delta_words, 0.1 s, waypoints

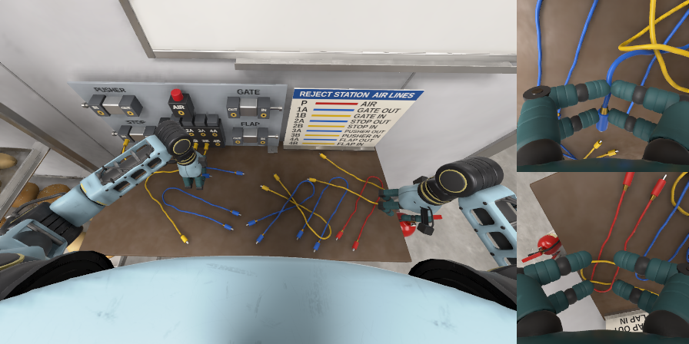R 391 544 163, 0 100 0, -95 0 31, 20, tips 19 -18 109, 19 18 109, -19 18 109, -19 -18 109. L -203 596 295, 1 100 1, -2 -1 100, 0, tips 18 14 107, 19 -1 107, -19 -11 108, -19 12 108. Base. Head 1 62. Camera 675, 0 88 47, 100 0 0

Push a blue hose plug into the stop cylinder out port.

R right 1 tipaway 0 open 1t500499499i500500500m500500500r500500500 L left 31 up 7 near 7 ccw 16t500490493i500515486m500517486r500482486 B500500499 E498498
